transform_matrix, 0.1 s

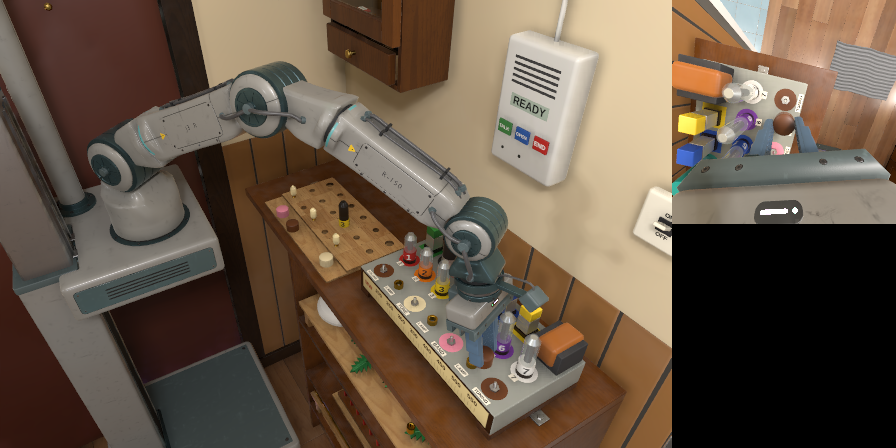R 451 -601 129, 6 -19 -98, -95 -32 0, 30. Base. Camera 39 -954 776, 34 72 -61, 88 -46 -5
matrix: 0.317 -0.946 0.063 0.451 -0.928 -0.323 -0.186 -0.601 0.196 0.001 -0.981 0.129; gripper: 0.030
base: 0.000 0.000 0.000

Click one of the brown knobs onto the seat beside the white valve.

matrix: 0.317 -0.946 0.068 0.456 -0.926 -0.324 -0.194 -0.629 0.206 -0.002 -0.979 0.117; gripper: 0.000
